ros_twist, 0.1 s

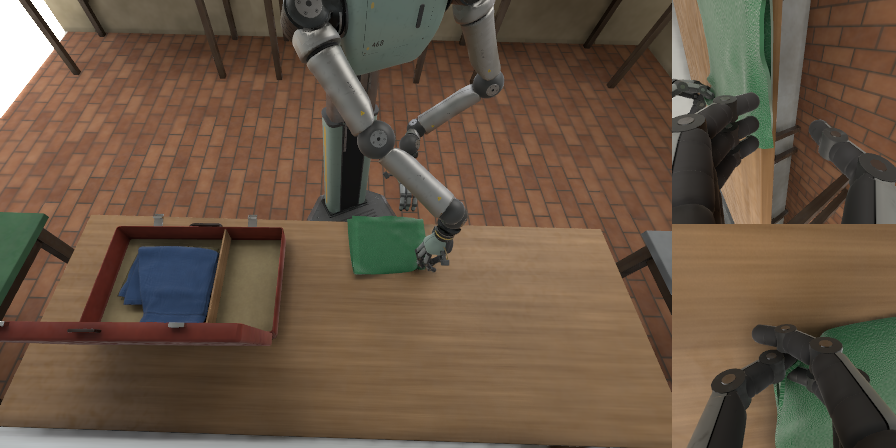R 589 -25 34, 17 -22 -96, -37 -92 14, 0, tips 0 4 141, 23 -16 138, 0 16 148, -23 7 142. L 337 35 15, 71 -34 -62, -56 27 -79, 46, tips 0 33 145, 23 -31 147, 0 -31 146, -23 -31 147. Base. Camera 899 -513 1100, -47 21 -86, 40 92 1

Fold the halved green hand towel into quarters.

right_twist: {linear: {x: 0.000, y: 0.000, z: 0.000}, angular: {x: 0.00, y: 0.00, z: 0.00}}
right_gripper: {position: 0.000}
right_thumb: {thumb_x: 0.000, thumb_y: 0.000, thumb_z: 0.000}
right_index: {index_x: 0.000, index_y: 0.000, index_z: 0.000}
right_middle: {middle_x: 0.000, middle_y: 0.000, middle_z: 0.000}
right_ring: {ring_x: 0.000, ring_y: 0.000, ring_z: 0.000}
left_twist: {linear: {x: 0.000, y: 0.000, z: 0.000}, angular: {x: 0.00, y: 0.00, z: 0.00}}
left_gripper: {position: 0.046}
left_thumb: {thumb_x: 0.000, thumb_y: 0.000, thumb_z: 0.000}
left_index: {index_x: 0.000, index_y: 0.000, index_z: 0.000}
left_middle: {middle_x: 0.000, middle_y: 0.000, middle_z: 0.000}
left_ring: {ring_x: 0.000, ring_y: 0.000, ring_z: 0.000}
cmd_vel: {linear: {x: 0.000, y: 0.000}, angular: {z: 0.00}}
